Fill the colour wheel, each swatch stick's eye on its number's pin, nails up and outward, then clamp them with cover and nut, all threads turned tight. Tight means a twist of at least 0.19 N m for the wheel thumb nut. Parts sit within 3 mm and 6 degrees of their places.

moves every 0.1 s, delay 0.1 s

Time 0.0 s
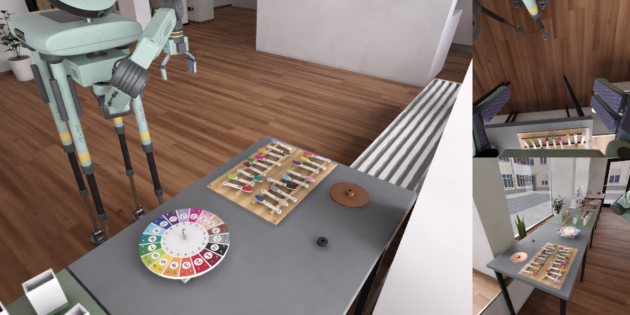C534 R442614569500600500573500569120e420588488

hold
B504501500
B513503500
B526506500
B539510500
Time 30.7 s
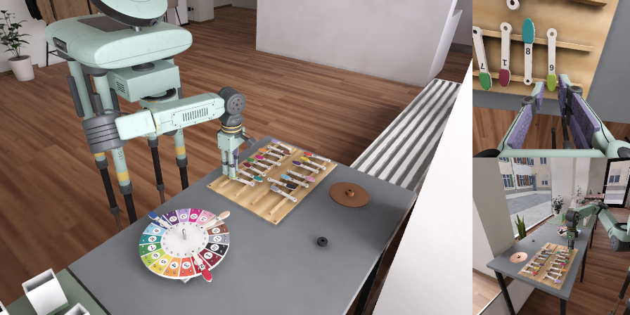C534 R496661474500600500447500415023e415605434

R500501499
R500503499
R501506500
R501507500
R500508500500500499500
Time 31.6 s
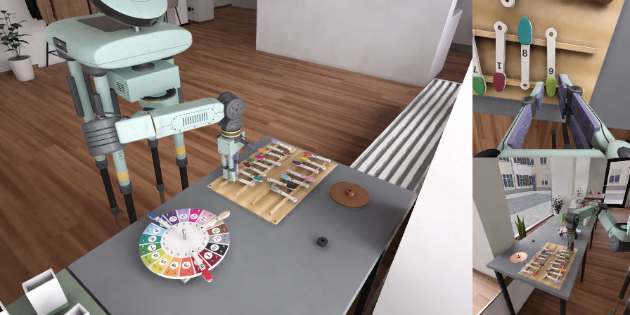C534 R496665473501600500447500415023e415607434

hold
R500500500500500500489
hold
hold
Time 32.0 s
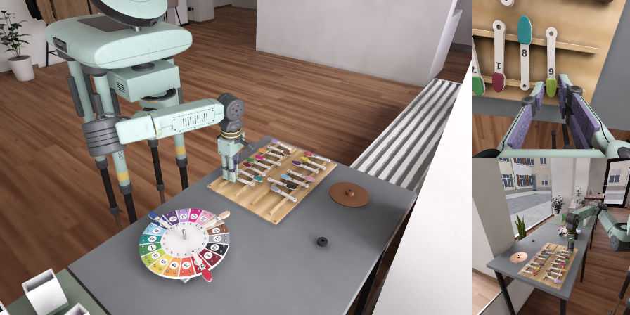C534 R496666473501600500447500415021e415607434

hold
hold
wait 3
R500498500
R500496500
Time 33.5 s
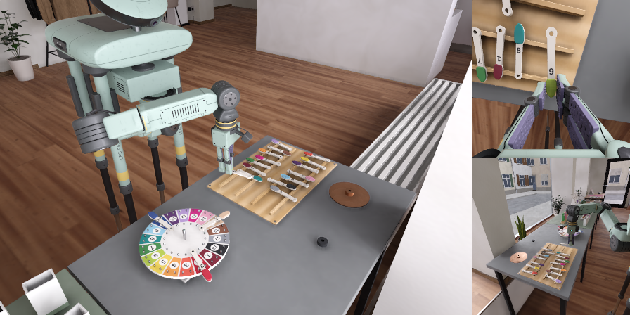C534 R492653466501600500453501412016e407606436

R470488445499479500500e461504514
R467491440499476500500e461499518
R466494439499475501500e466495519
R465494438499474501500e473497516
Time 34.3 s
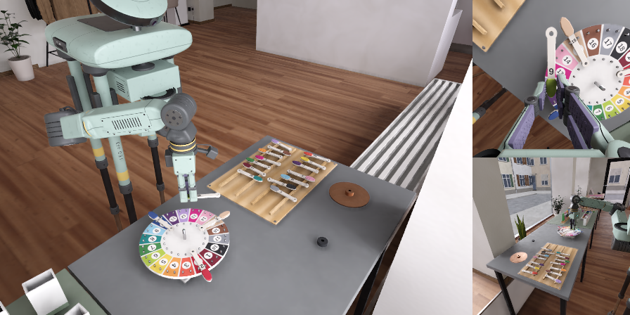C534 R466644419500600501515501401016e383608446

R465494438499474501500e502498499
R468498441498476501500e505496498
R471504446498479501500e507499496
R475510453498484500500e507506493
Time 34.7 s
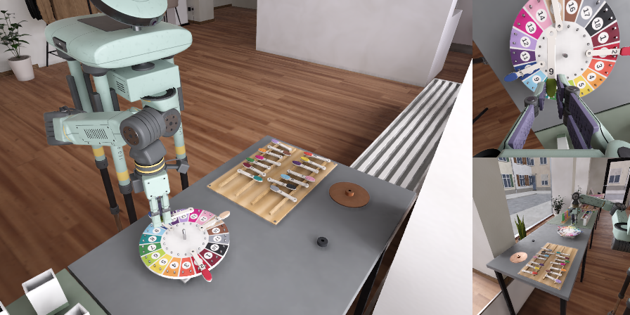C534 R452642394500600501549501413016e383607447

R481518463499489500500
R486524472499493500500
R492523482
R495520488499498501500
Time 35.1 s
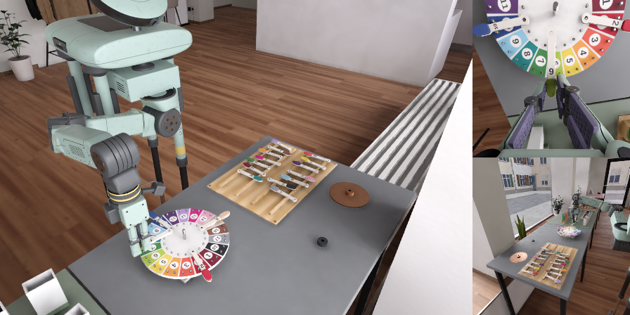C534 R443648379501600501563500423016e385611444

R498512494
R499507498
hold
hold
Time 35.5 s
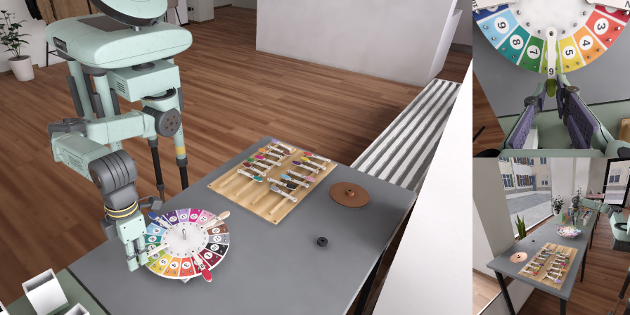C534 R442654375500600500565500424016e385614443

hold
R501501500
R501502500500501500500
R501504500
R500506501500501499500
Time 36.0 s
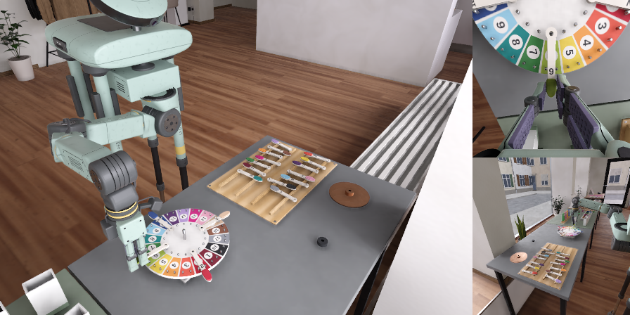C534 R442655375500600500564500424016e385614443

R500507501
R500506501500501500500
R501504500
R501503500500500500510
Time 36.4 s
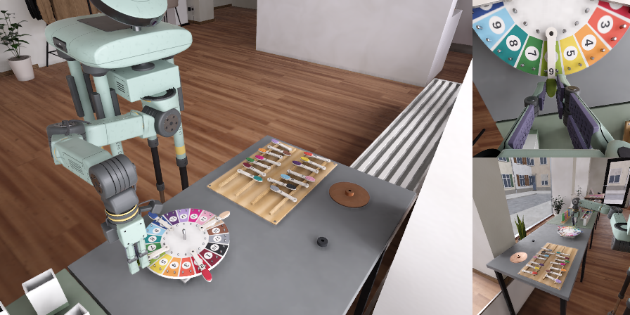C534 R442657376500600500563500423016e384615443

R500501500500500500506
hold
hold
hold
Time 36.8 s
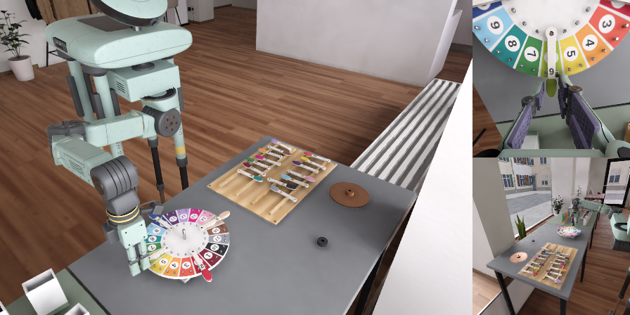C534 R442658376500600500563500423023e384616443

hold
R500499500
R500497500
R501493500
R501489501
R504484503500499500500
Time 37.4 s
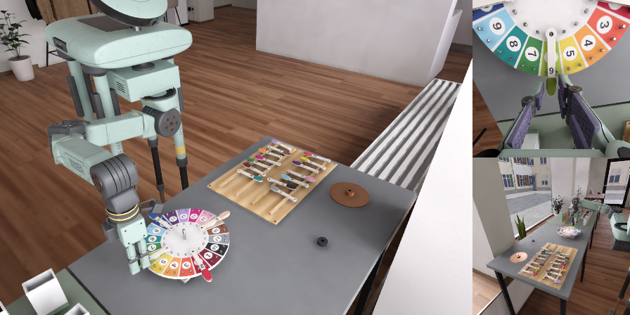C534 R442656376500600500563500423023e385615443

R507481507500498500500
R515479513500495500500
R521480519500491500500
R530484527500486500500
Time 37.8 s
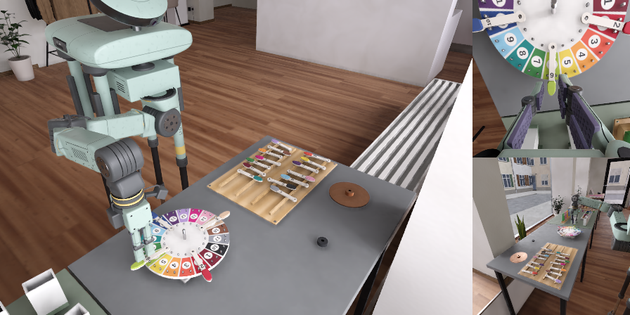C534 R446648379500600500567500426023e386611443

R536490534501482500500
R543497539501477500500
R547502542500473500500
R549505544500470500500
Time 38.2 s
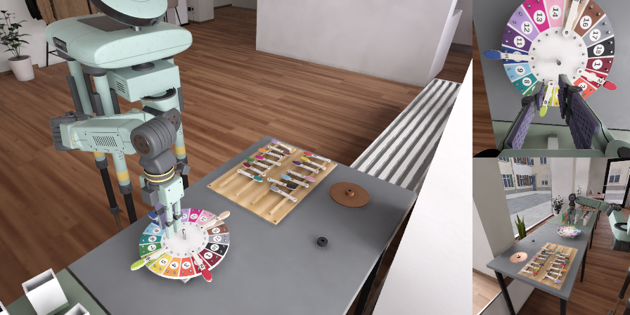C534 R464645396500600499588500452023e390609442

R550505545501470500500
R549506544501471500500
R549506544501471499500
R550506546501469499500
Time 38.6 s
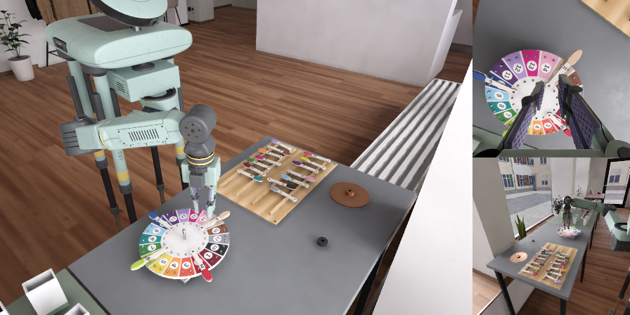C534 R482647412499600499599500487023e397610438

R549505545500470500500
R549506545500470500500
R549506544501471499500
R549506544501471499500
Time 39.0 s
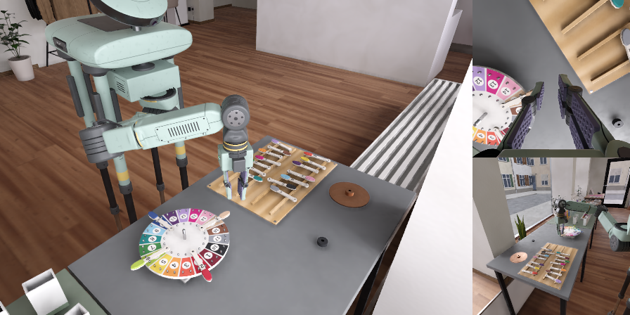C534 R502649431499600499596501530023e413611433

R549507544500471500500
R545509542500474500500
R540512537500479500500
R533515530501486499500
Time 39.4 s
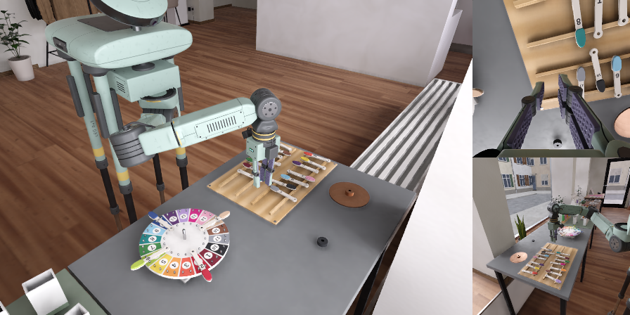C534 R521652448499600500577501563023e433612431

R526517523501491499500
R517516515500495499500
R511513509
R505509504
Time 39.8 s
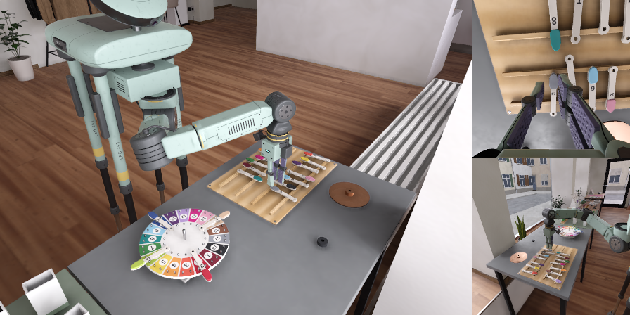C534 R531660457500600499569501572023e446615431

R502506501
hold
hold
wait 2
R499501500
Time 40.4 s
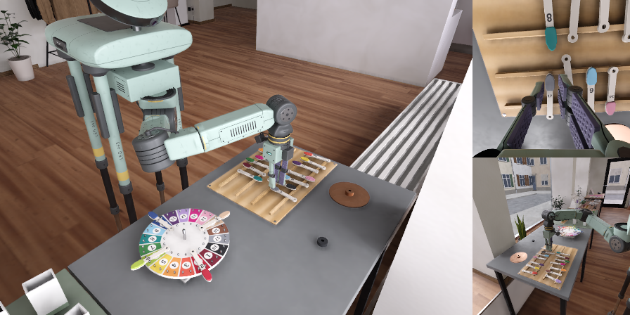C534 R532661458500600500569500572023e447616431

R499503500
R499506499
R499507499501500500500
R498508499
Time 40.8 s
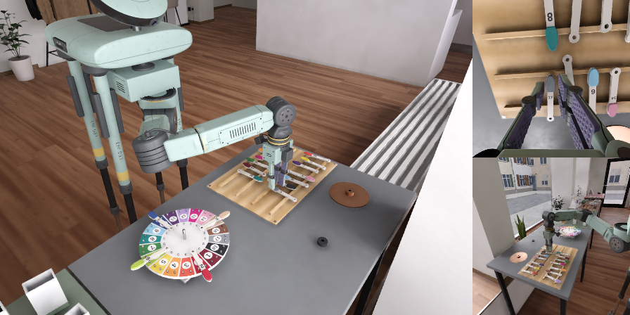C534 R531663457500600500569500572023e446617431

R499508499
R500506500
R500504500
hold
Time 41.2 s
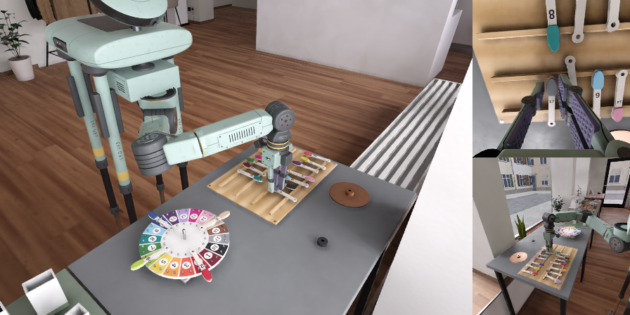C534 R531665457500600500569499572023e445618430

hold
R500500500500500500489
hold
R501500501
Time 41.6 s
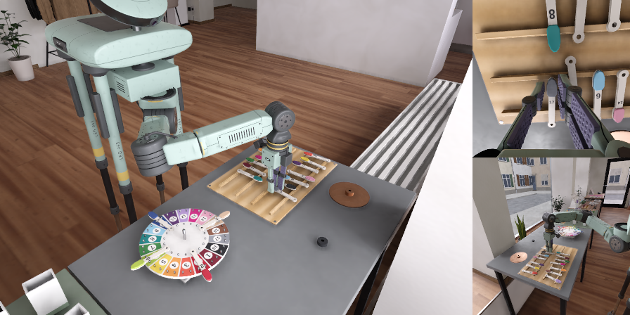C534 R531666457500600500569499572019e445619430

hold
hold
hold
R500498499
R500496499
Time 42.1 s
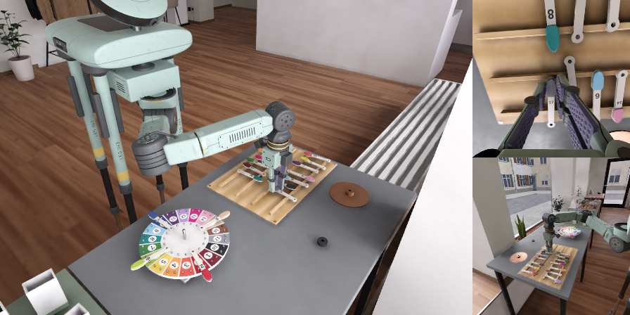C534 R531666457500600500569500572016e446619430

R500493500
R499490499
R497486494500503500500
R493484488500507500500
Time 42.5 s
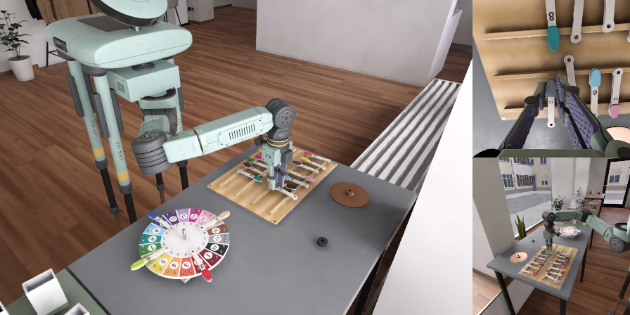C534 R531662457500600501569499572016e446617430

R489484480500515500500
R486486474500522501500
R485489470500529501500
R484491468500534500500
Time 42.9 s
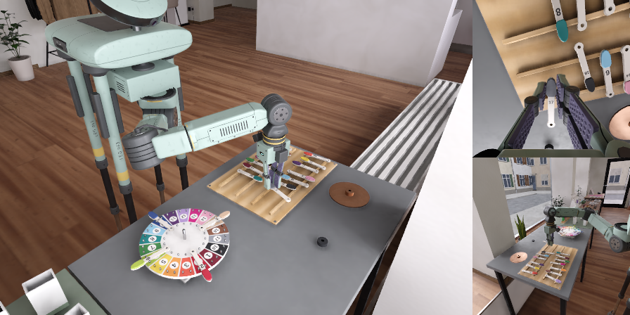C534 R526656448500600501585500553016e440614430

R484494469500538500500
R484495469499541500500e480486504
R485495470499542501500
R485494471499542500500
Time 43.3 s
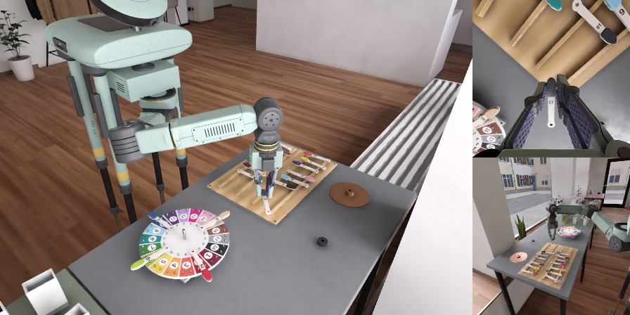C534 R520654435500600500600500502016e432610431

R485494470500542500500
R485495470500543500500
R485495470500542500500
R485495470499542500500
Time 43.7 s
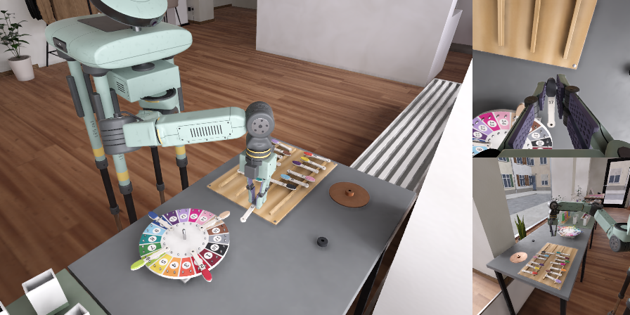C534 R513651422500600500579500438016e424604433

R485495471499541500500
R485495471500541500500
R484498470500537500500
R484500469499534500500
